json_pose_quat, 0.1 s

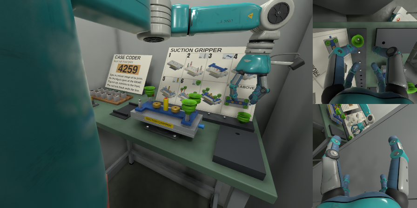R 420 -253 300, 39 90 -17, 91 -36 20, 126, tips 0 -73 123, 72 0 123, 0 72 123, -72 0 123. L 555 257 116, -2 0 -100, -29 -96 1, 50, tips 0 31 123, 32 0 123, 0 -31 123, -32 0 123. Base. Head 59 23. Camera 124 79 254, 47 79 -40, 86 -52 0
{"right": {"position": [0.420, -0.253, 0.300], "rotation": [0.297, -0.592, -0.483, -0.574], "gripper": 0.126, "thumb": [0.000, -0.073, 0.123], "index": [0.072, 0.000, 0.123], "middle": [0.000, 0.072, 0.123], "ring": [-0.072, 0.000, 0.123]}, "left": {"position": [0.555, 0.257, 0.116], "rotation": [0.001, 0.989, -0.144, -0.010], "gripper": 0.050, "thumb": [0.000, 0.031, 0.123], "index": [0.032, 0.000, 0.123], "middle": [0.000, -0.031, 0.123], "ring": [-0.032, 0.000, 0.123]}, "base": [0.000, 0.000, 0.000], "head": [1.029, 0.409]}

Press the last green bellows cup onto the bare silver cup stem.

{"right": {"position": [0.420, -0.252, 0.300], "rotation": [0.297, -0.591, -0.483, -0.574]}, "left": {"position": [0.581, 0.252, 0.086], "rotation": [0.000, 0.989, -0.145, -0.005], "thumb": [0.000, 0.032, 0.123]}}
